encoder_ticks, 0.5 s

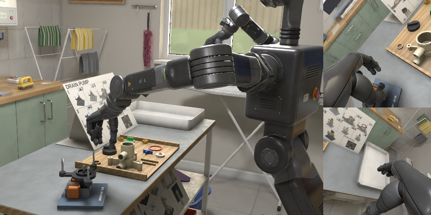R joints 96 51 -59 125 -102 106 -113, 392 -190 370, 0 0 -100, 100 0 0, 96, tips 15 -12 123, 21 106 124, 4 106 125, -13 107 122, -28 104 102. L joints 49 104 -65 112 86 -36 10, 361 502 153, 0 1 -100, -100 5 0, 45, tips 15 -17 125, 24 -77 125, 6 -77 126, -10 -40 66, -21 -39 59. Torso joints 369. Base. Camera -451 1282 539, 59 -77 -23, -79 -61 4
3144,2630,1378,3469,884,3249,761,96,15,-12,123,21,106,124,4,106,125,-13,107,122,-28,104,102,2603,3235,1312,3317,3032,1641,2167,45,15,-17,125,24,-77,125,6,-77,126,-10,-40,66,-21,-39,59,369,0,0,2048

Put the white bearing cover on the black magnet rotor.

3144,2630,1378,3469,884,3249,761,96,15,-12,123,21,106,124,4,106,125,-13,107,122,-28,104,102,2590,3128,1363,3448,2898,1570,2256,46,15,-16,125,24,-78,125,6,-77,126,-10,-40,65,-21,-39,59,369,0,0,2048
